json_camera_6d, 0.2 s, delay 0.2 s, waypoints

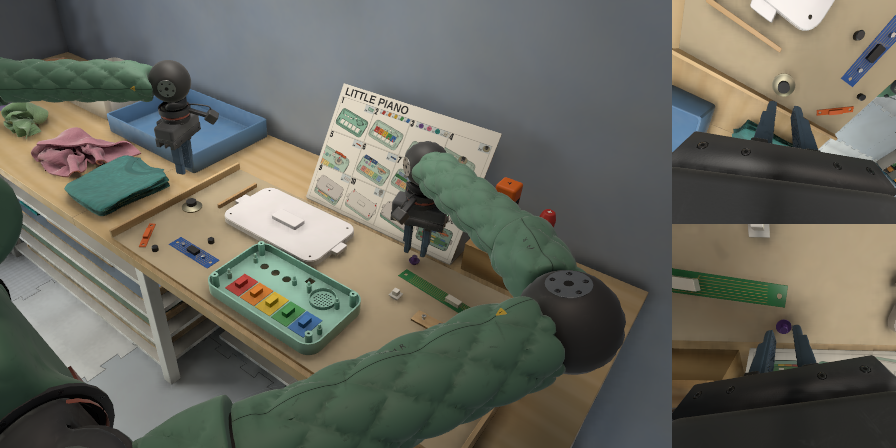R 171 52 1201, -1 81 59, -91 -25 32, 25. L -358 -137 1318, -1 81 59, -34 55 -76, 22. Camera 802, 1 -81 -59
{"right": {"position": [0.171, 0.052, 1.201], "rotation": [-0.407, 0.535, -0.741, -0.913, -0.250, 0.321], "gripper": 0.025}, "left": {"position": [-0.358, -0.137, 1.318], "rotation": [0.939, 0.213, -0.271, -0.345, 0.553, -0.759], "gripper": 0.022}}

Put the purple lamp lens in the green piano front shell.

{"right": {"position": [0.171, 0.067, 1.212], "rotation": [-0.408, 0.540, -0.736, -0.913, -0.250, 0.323], "gripper": 0.025}, "left": {"position": [-0.357, -0.137, 1.318], "rotation": [0.939, 0.208, -0.274, -0.344, 0.553, -0.759], "gripper": 0.022}}
